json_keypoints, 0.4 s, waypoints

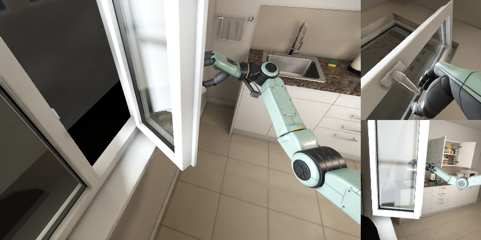R 590 604 1466, -24 83 -50, -14 48 87, 47, tips 20 23 149, 27 88 150, 5 91 150, -16 89 145. Camera 30 453 1831, 66 25 -71, 33 -94 -2
{"arm": {"points": [619.1, 503.9, 1526.1, 595.0, 587.5, 1437.0, 585.7, 619.8, 1494.9], "thumb": [19.7, 23.4, 148.7], "index": [27.3, 88.2, 150.0], "middle": [5.3, 90.7, 150.2], "ring": [-15.9, 89.0, 145.2]}}

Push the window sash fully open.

{"arm": {"points": [593.0, 454.5, 1526.4, 577.6, 540.4, 1437.7, 571.8, 573.0, 1495.1], "thumb": [19.8, 23.9, 148.8], "middle": [5.3, 89.1, 150.2], "ring": [-16.4, 88.9, 145.2]}}
